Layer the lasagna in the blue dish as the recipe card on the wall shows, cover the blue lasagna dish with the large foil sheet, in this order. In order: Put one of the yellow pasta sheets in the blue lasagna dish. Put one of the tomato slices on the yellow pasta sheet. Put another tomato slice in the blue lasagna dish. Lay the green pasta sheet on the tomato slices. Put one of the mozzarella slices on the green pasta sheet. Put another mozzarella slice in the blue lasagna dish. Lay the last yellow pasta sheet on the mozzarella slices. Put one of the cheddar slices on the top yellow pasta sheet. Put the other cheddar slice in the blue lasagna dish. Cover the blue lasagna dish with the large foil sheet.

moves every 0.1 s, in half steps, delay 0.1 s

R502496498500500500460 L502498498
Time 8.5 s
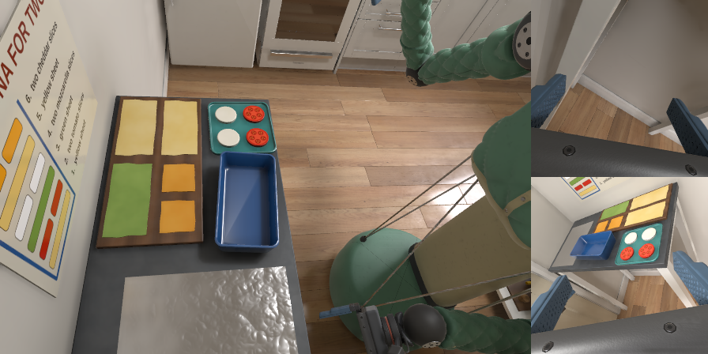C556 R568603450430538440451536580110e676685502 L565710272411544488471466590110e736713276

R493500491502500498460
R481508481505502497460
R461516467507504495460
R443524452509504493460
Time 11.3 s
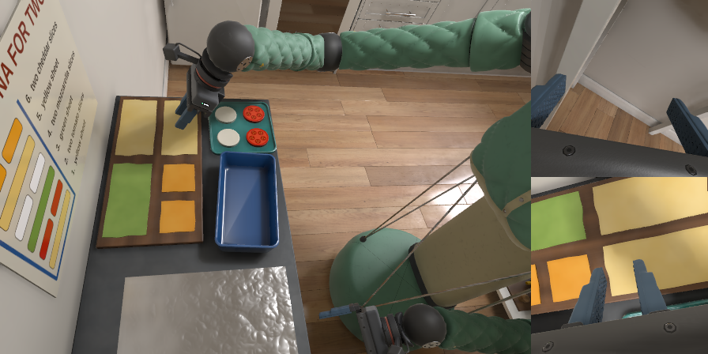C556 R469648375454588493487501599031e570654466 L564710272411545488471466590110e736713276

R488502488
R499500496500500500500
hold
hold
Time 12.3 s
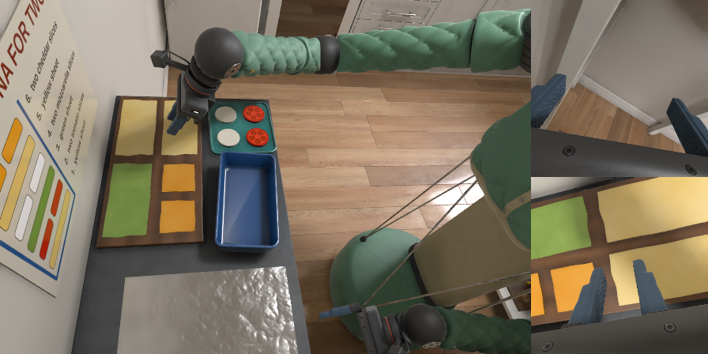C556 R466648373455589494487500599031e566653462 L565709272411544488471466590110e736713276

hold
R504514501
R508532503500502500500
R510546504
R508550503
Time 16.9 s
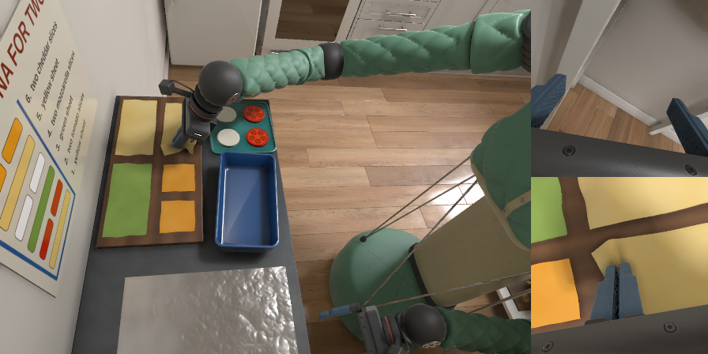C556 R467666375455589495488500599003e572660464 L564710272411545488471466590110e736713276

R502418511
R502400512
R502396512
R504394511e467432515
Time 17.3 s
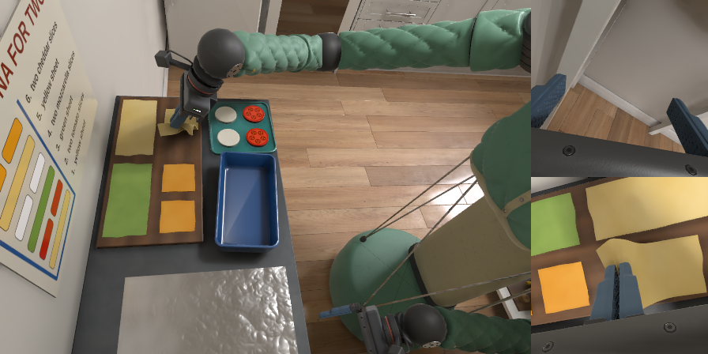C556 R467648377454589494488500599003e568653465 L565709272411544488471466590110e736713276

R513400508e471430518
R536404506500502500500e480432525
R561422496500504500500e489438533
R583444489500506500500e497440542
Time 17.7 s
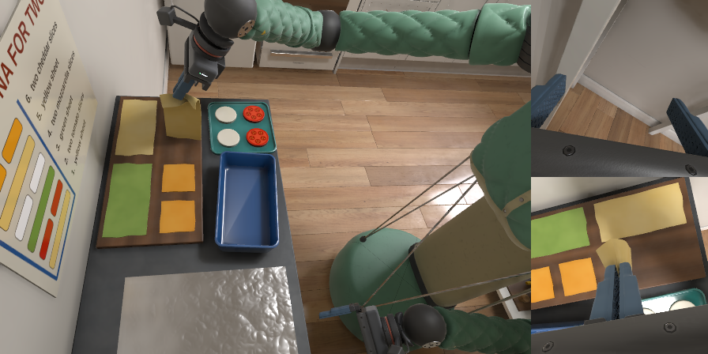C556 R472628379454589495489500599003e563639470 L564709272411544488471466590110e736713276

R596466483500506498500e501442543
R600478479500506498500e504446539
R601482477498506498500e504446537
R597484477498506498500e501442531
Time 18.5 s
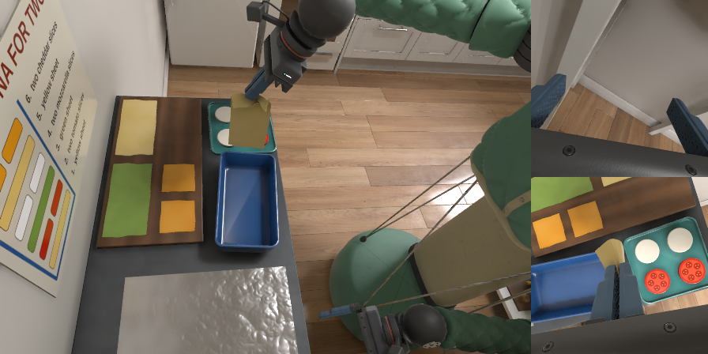C556 R508619372454589499497500600003e564614486 L565709272411544488471466590110e736713276

hold
R504498499
hold
hold
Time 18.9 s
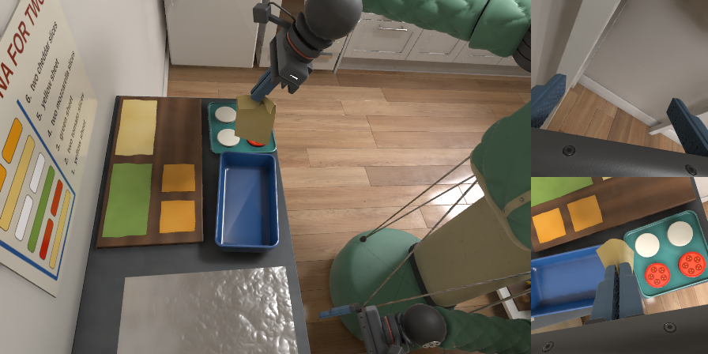C556 R510619372455589499497500600003e564611487 L564710272411545488471466590110e736713276

hold
R503496496
R503496496
R503496496
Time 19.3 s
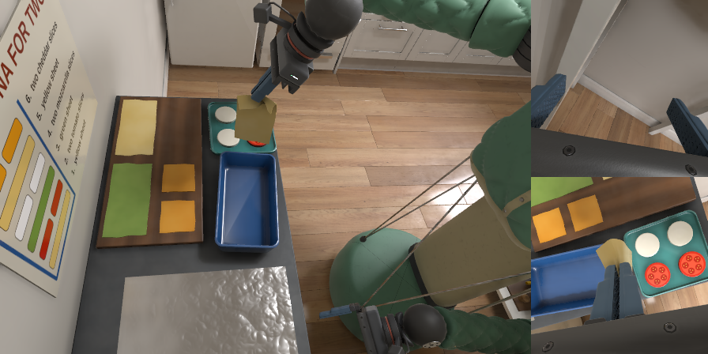C556 R510619372455589499497500600003e564611487 L565709272411544488471466590110e736713276

hold
hold
hold
hold
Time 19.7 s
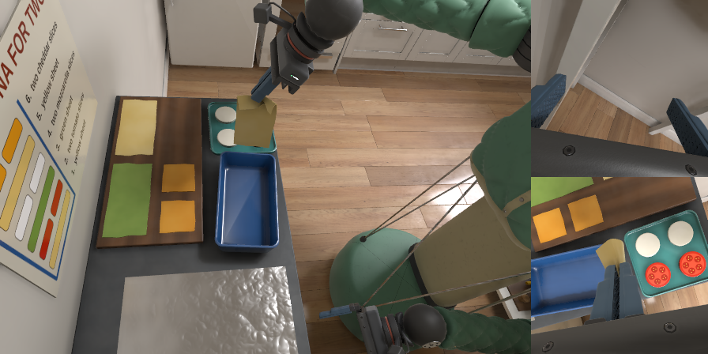C556 R510619372455589499497500600003e564611487 L565709272411544488471466590110e736713276

hold
R502508486500502502500
R502522472
R503536454
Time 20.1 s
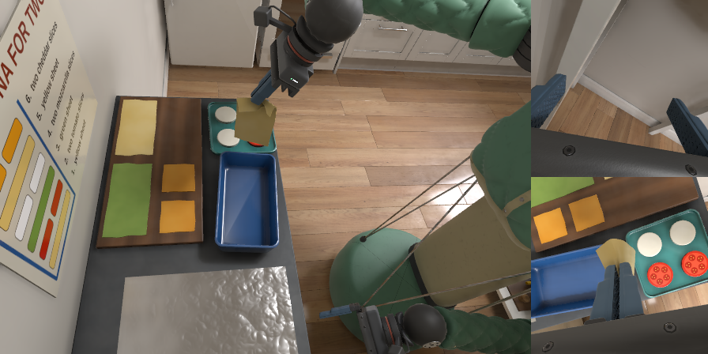C556 R510621370454589499498500600003e563612486 L565709272411544488471466590110e736713276

R503544442500502502500
R504552438
R504554438500502500500
R502554438
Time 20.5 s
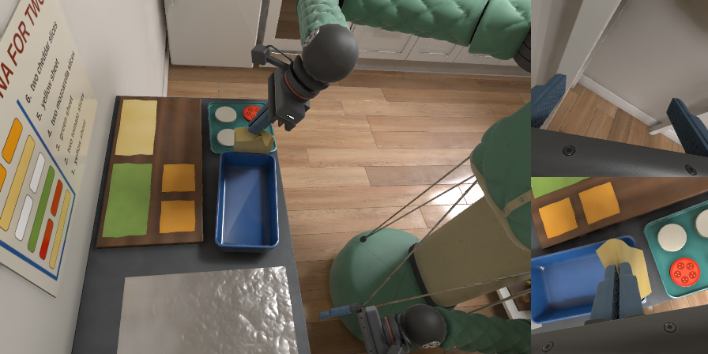C556 R510631358454589500499500600003e559617477 L564710272411545488471466590110e736713276

R504552438
R504554436
R504554438
R501554439
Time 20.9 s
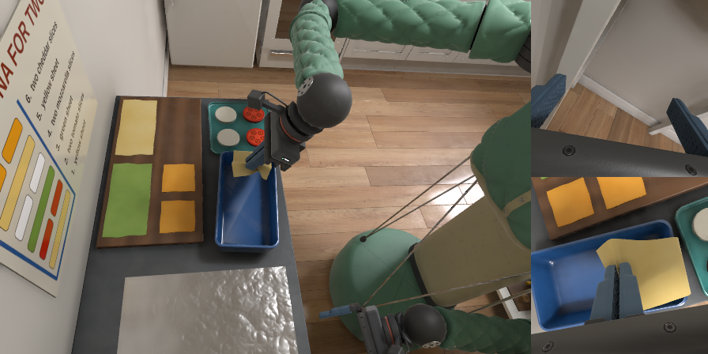C556 R510643345454589500500500600003e555624466 L565710272411545488471466590110e736713276

R503554442
R502548448498500502500
R503542454496500501500
R504540460494500501500
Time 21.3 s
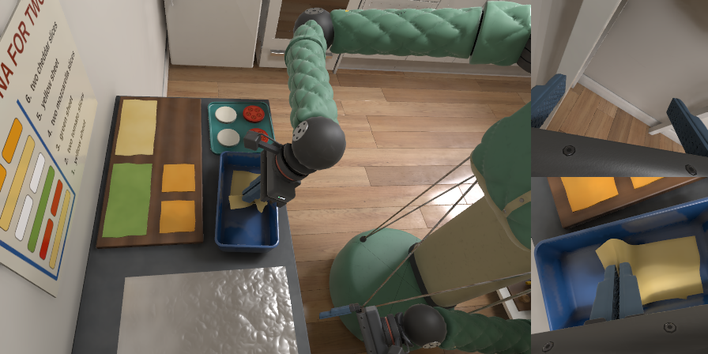C556 R510655333454589499500501600003e553631456 L565710272411545488471466590110e736713276

R502540462494500501500
R501538468496500501500
R502536472496500499500
R502528486
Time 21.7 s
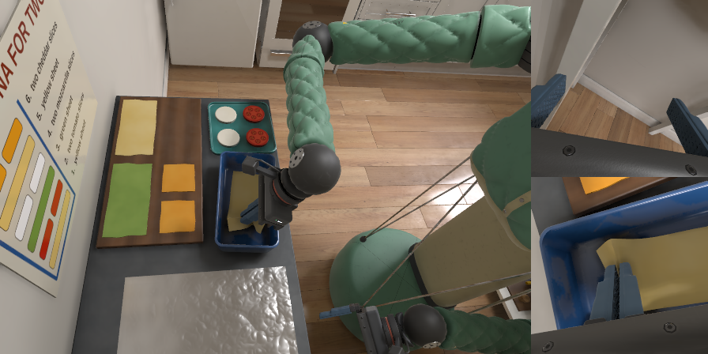C556 R510664325454588496500504600003e553637450 L565710272411545488471466590110e736713276

R502520498498500500510
R502510500e502502502
R503504494500500500520
R502498490
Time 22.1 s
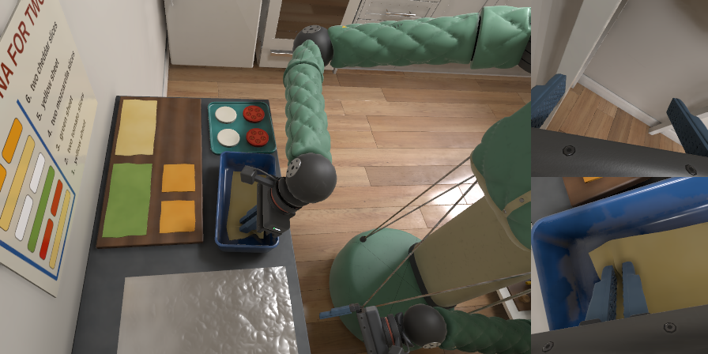C556 R510669324454589495500505600020e554640449 L565709272411544488471466590110e736713276

R502498488500500500510
R502496488
R502496488
hold
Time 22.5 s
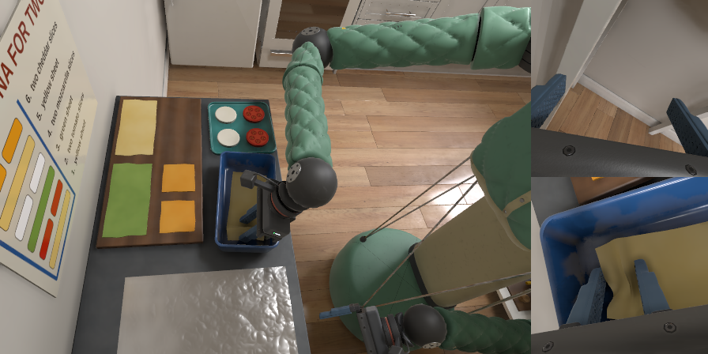C556 R510668321454589495500505600033e553639447 L565710272411544488471466590110e736713276

R502498498
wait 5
R502498502
hold
R502498502
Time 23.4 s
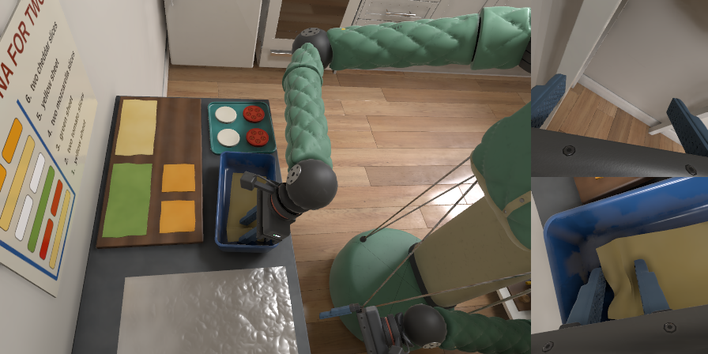C556 R510669321454589495500505600033e553640446 L565710272411544488471466590110e736713276

hold
hold
R500480500
R500458500
R502428502
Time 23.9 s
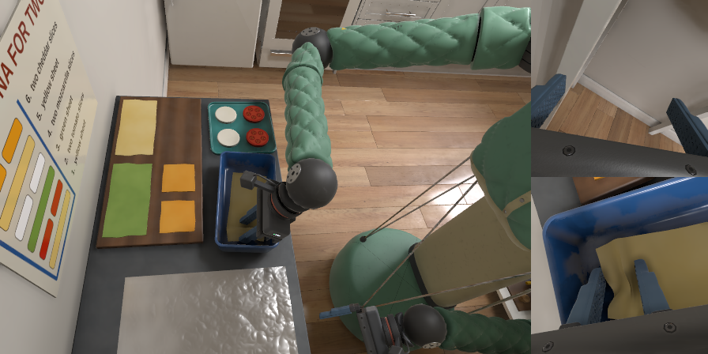C556 R510667321454589495500505600033e553639446 L565710272411545488471466590110e736713276

R503410507500498500538
R506418525500490500500
R509440548502482500500
R511470573502472500500
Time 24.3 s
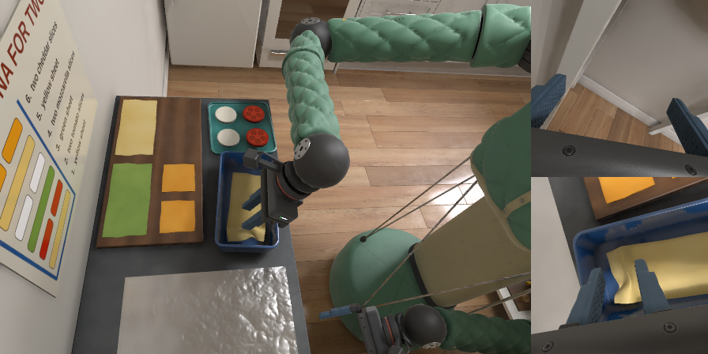C556 R510652323454589494497505600043e550632448 L565710272411544488471466590110e736713276

R511494585502466498500
R512508593502464498500
R514510593502464498500
R516512592504464499500e558480608
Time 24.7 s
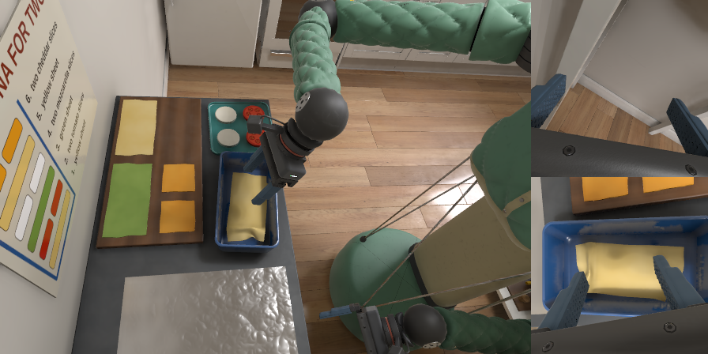C556 R512649340457589485474504596071e558628469 L565709272411544488471466590110e736713276

R514510591504462499500
R514510591502462498500
R514512593502464498500
R514510589502464498500
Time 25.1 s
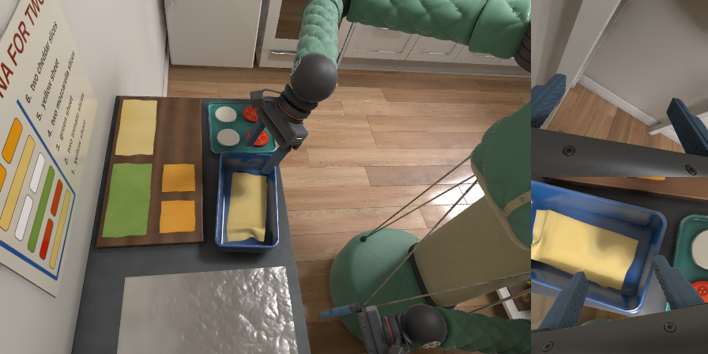C556 R515652361463590476448502585071e572623492 L565710272411544488471466590110e736713276

R514510589502464498500
R514508589504464499500
R516508579504468499500
R513506561502476500500
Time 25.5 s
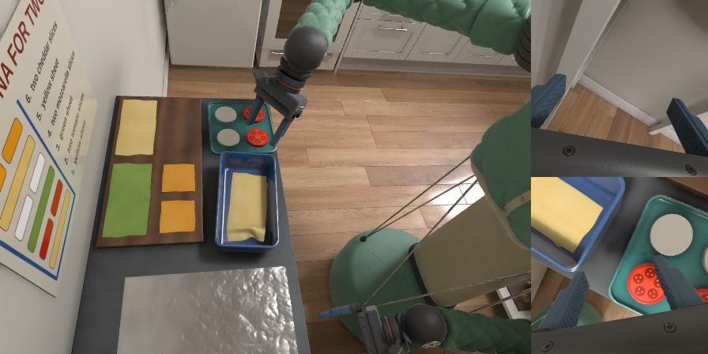C556 R518655381472591469427501569071e587618510 L565709272411544488471466590110e736713276

R508504542502484500500e532482529
R503500521500490500500
hold
hold
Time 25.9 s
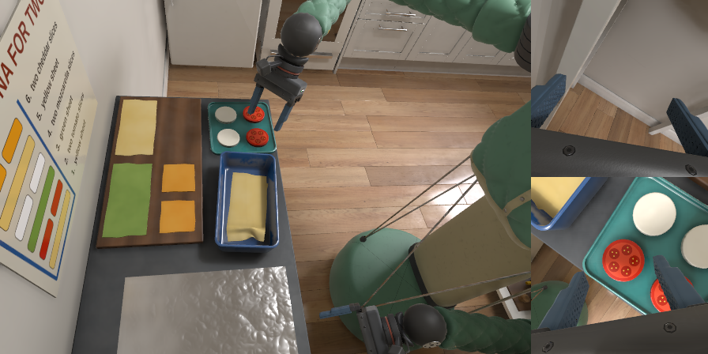C556 R519656391476591466418500558071e595614517 L565709272411544488471466590110e736713276

hold
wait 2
R504496499
R503496496
R503496496
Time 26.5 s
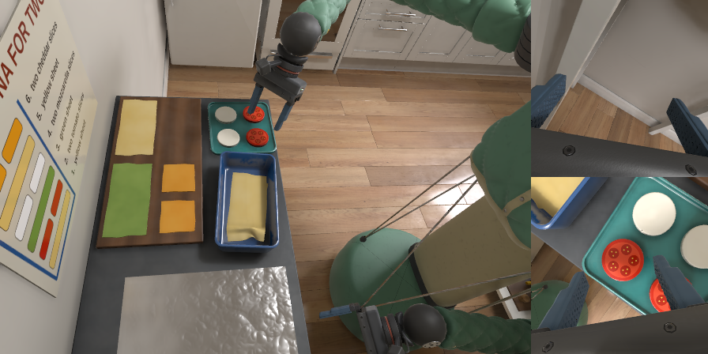C556 R519656391476591466418500558071e596614517 L565709272411544488471466590110e736713276

hold
hold
R495514491502498500500
R490530486502496500500
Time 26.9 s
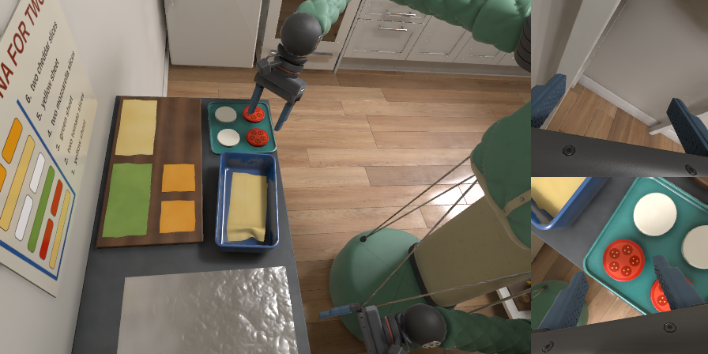C556 R520656390476591466418500558071e596614517 L565710272411545488471466590110e736713276

R486542484502494500500
R488546484502494500500
R496540489
R501532496
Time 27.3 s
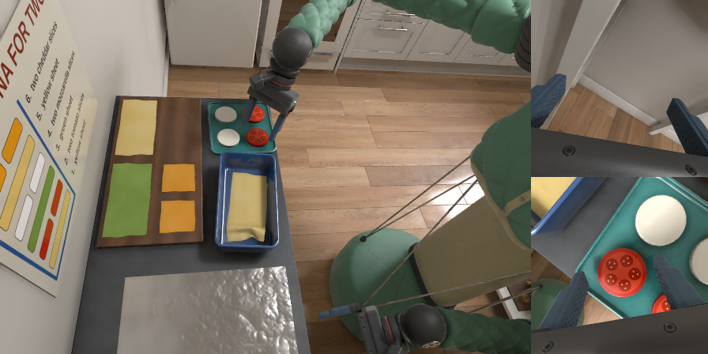C556 R516665388478591466416500555071e593619514 L564710272411545488471466590110e736713276

R502516498
hold
hold
R502498498500500500484
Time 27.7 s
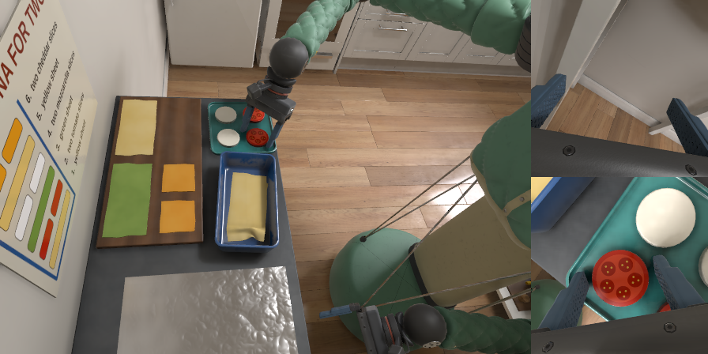C556 R516669387478591466416499554071e593620513 L565709272411544488471466590110e736713276

hold
hold
hold
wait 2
R502478498
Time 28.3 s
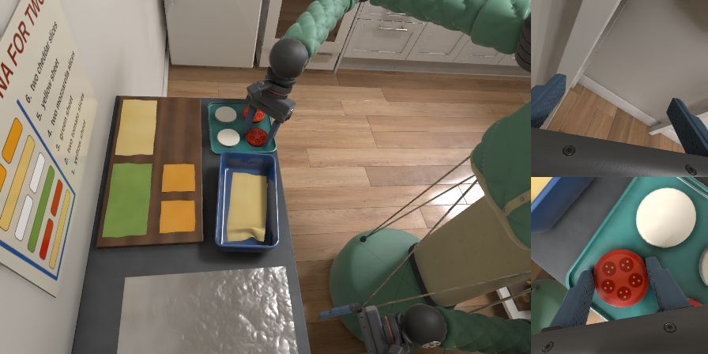C556 R516670387478591466416500554056e593621514 L565709272411544488471466590110e736713276

R503454496
R503426494
R502408488e479470493
R498412461500504500500e460480473
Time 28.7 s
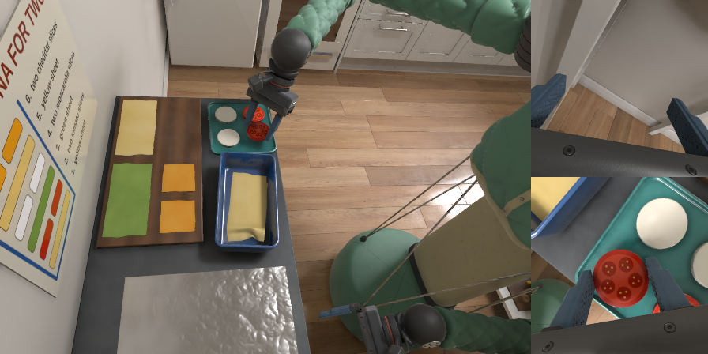C556 R516661387478591466416500554056e592618514 L565710272411544488471466590110e736713276

R495430428500506500500e437492450
R493462404500508498500
R490486395500510500500
R492494387500512500500
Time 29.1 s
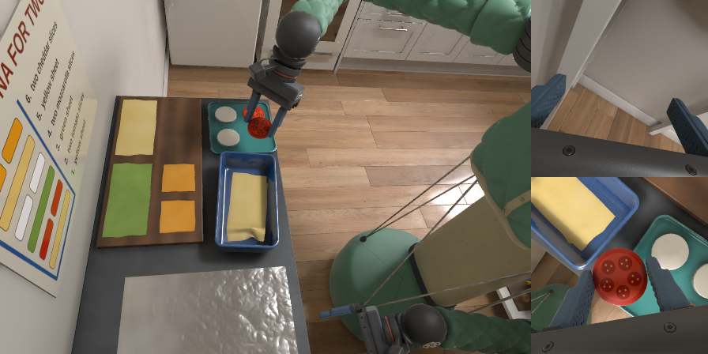C556 R515647374477592467418500558056e580615504 L565710272411545488471466590110e736713276

R494496386500512500500
R493496388500510502500
R493496390498510502500
R494496396498510500500e444508404
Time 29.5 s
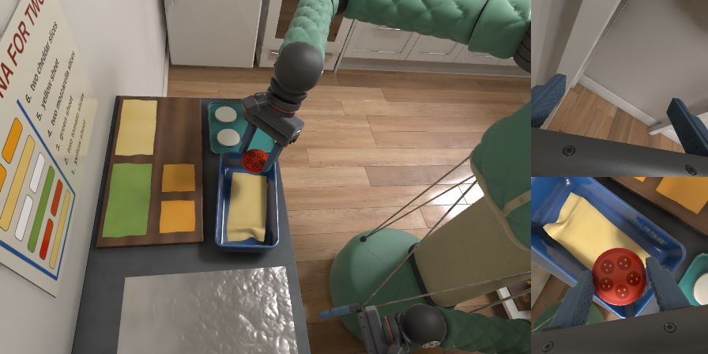C556 R513647349474591469423500564056e564620484 L564710272411545488471466590110e736713276

R495496400500510500500
R494496420500508502500
R498498447500506502500
R500496474
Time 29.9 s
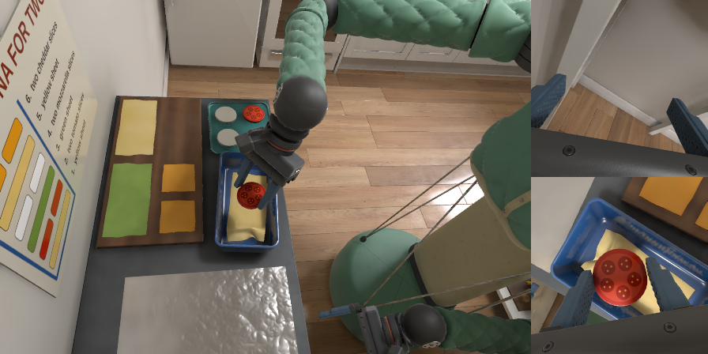C556 R511647329472591471428500570056e554622465 L564710272411545488471466590110e736713276

hold
hold
hold
hold
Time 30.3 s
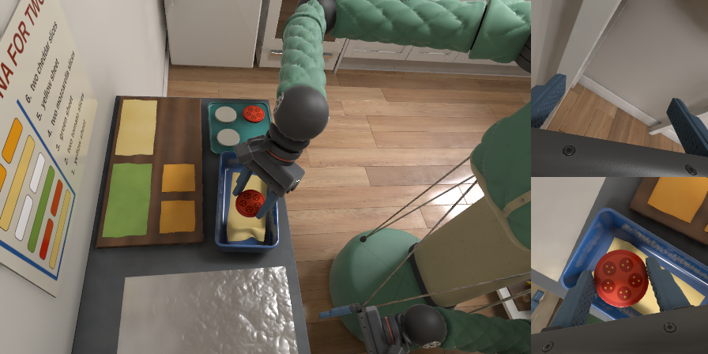C556 R511647326471591471429500571056e552622462 L565709272411544488471466590110e736713276

hold
hold
R502498500
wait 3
R502512500
R502530500
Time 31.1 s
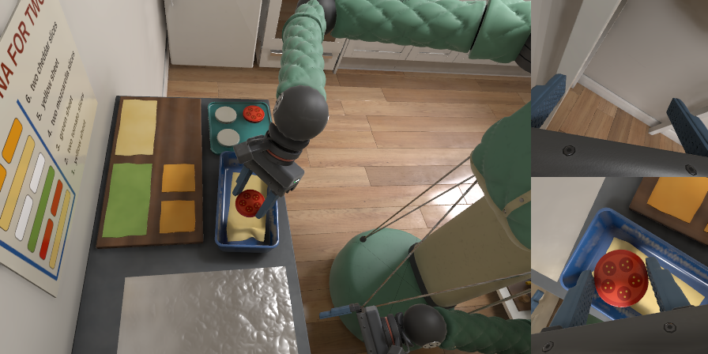C556 R510647326471591471429500571056e552622462 L565710272411544488471466590110e736713276

R502554500
R502566500
R502562500
R502550498
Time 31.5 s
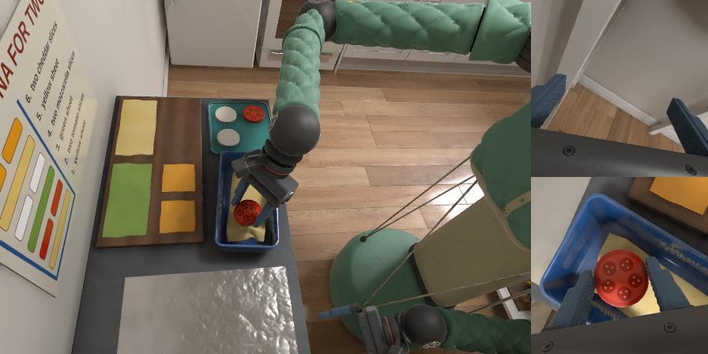C556 R511660326471591471429500570056e555628463 L565710272411545488471466590110e736713276

R502538498
R502528498500498500512
R502514500
R502504500
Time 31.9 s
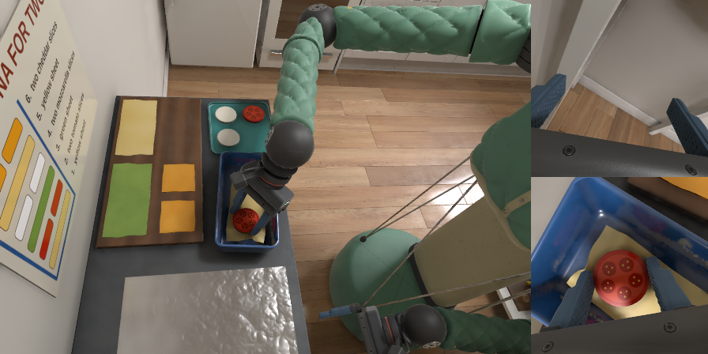C556 R510668326472591471428500570067e556632463 L565710272411544488471466590110e736713276

hold
hold
hold
R502478498
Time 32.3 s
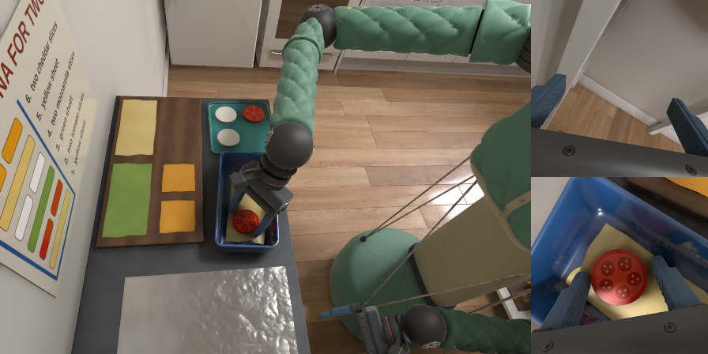C556 R510668326472591471428500570068e557633463 L565710272411544488471466590110e736713276

R502456500
R502428502
R503410509500500500504
R506418539
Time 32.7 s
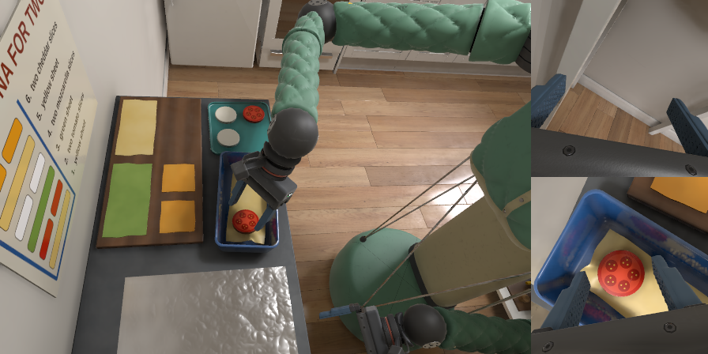C556 R510657326472591470428500570068e555629463 L565710272411544488471466590110e736713276

R507444574500498500500e520464564
R509476599500496500500
R508498606500496500500
R509510609500496500500
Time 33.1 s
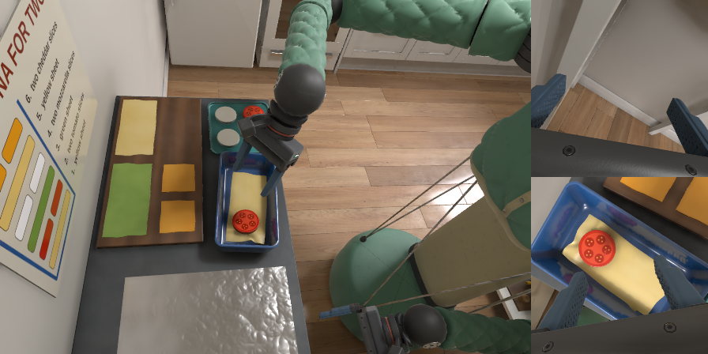C556 R512648343472591470427500569072e559621475 L565709272411544488471466590110e736713276

R509510607500496500500
R509510607502496500500
R508508604502496500500
R507510606500496500500e574478583
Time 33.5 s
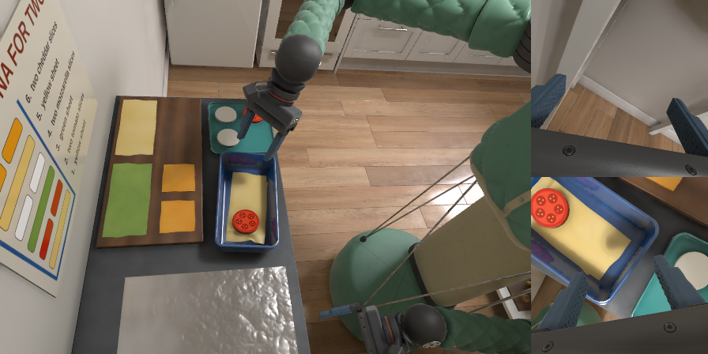C556 R513651367473591470425500566072e574620496 L565709272411544488471466590110e736713276

R509510609500494500500
R509508607
R510510605500496500500
R508510603500496500500
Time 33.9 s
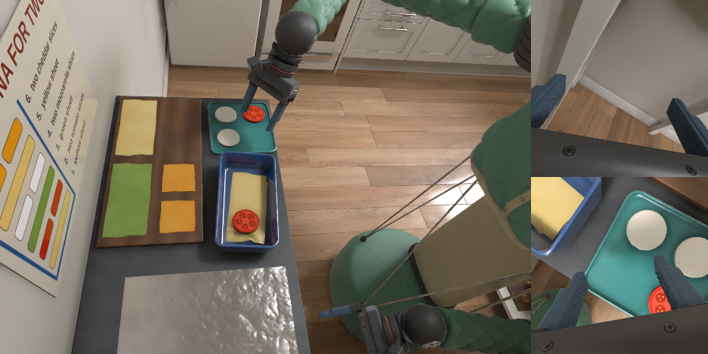C556 R515654391474591468423500564072e591615514 L565709272411544488471466590110e736713276

R507508594502496500500
R507504574
R507502548500498500500
R504500525
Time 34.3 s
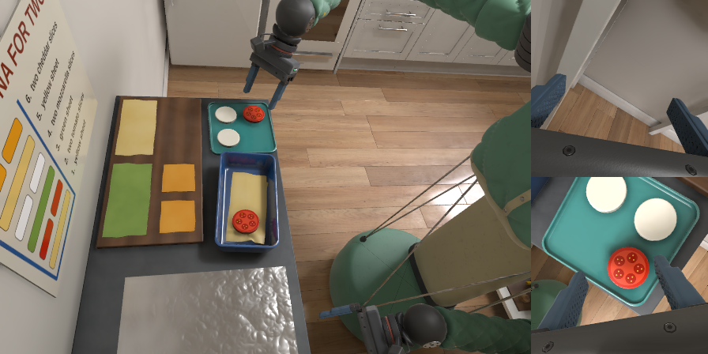C556 R516656409474591468421499562072e606609525 L565709272411544488471466590110e736713276

R501498506
hold
hold
hold
hold
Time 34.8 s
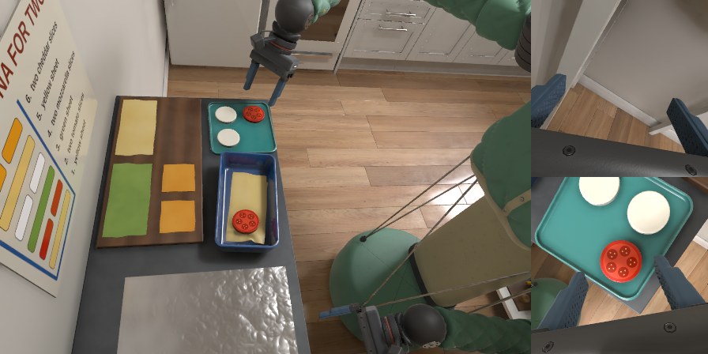C556 R516656411474591468421500562072e609608527 L565710272411544488471466590110e736713276

hold
R503496496
hold
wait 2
R497512491
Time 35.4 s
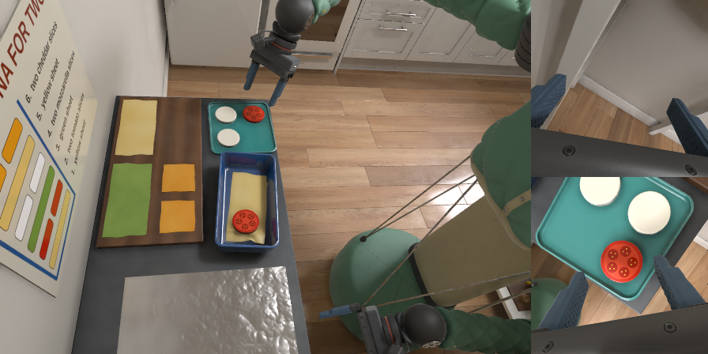C556 R516656411474591468421500562072e609608527 L565710272411545488471466590110e736713276

R492530485e482512487
R491544482
R490544484
R495542491
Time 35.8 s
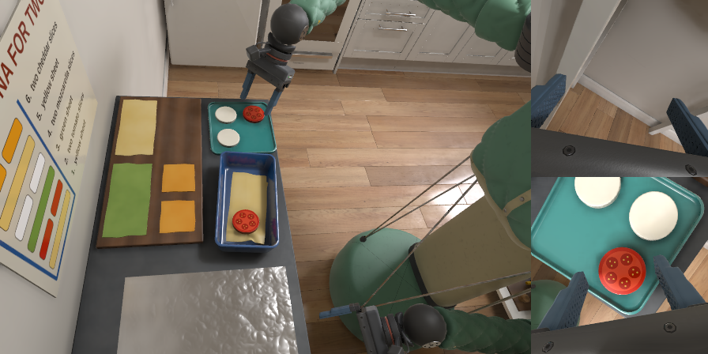C556 R514663408475591468421500561072e606611525 L565710272411545488471466590110e736713276

R501532496
R504516499
R502502498
hold
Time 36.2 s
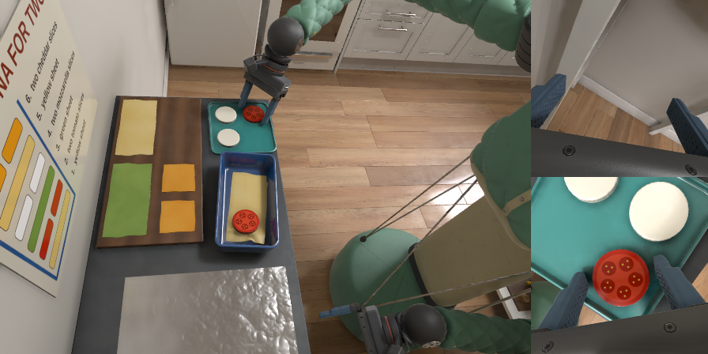C556 R514670408474591468421500562072e606614524 L565709272411544488471466590110e736713276

R502496498500500500483
R502496498
hold
hold
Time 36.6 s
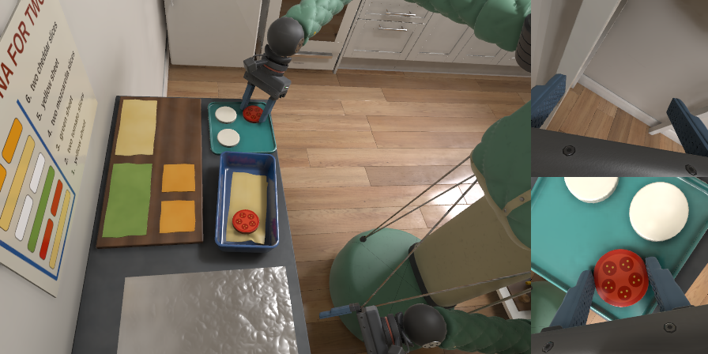C556 R513670408474591467421500562056e606614524 L565709272411544488471466590110e736713276

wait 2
R502478498
R502456498
R501428496
R500410488
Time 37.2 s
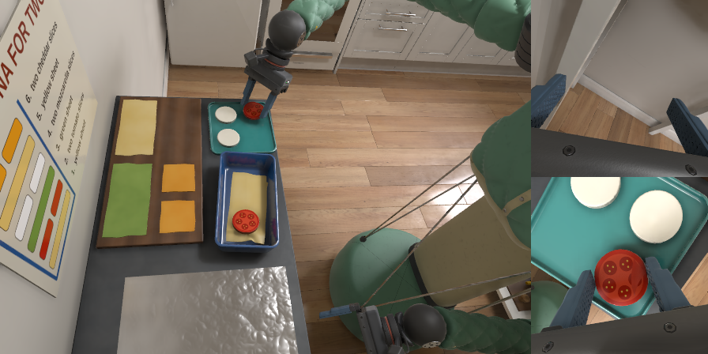C556 R513664408474591467421500562056e605612524 L565710272411544488471466590110e736713276

R500412462502502498500
R499430431502504498500e439500462
R497458404500504500500e424510445
R495484392500506500500e421524437
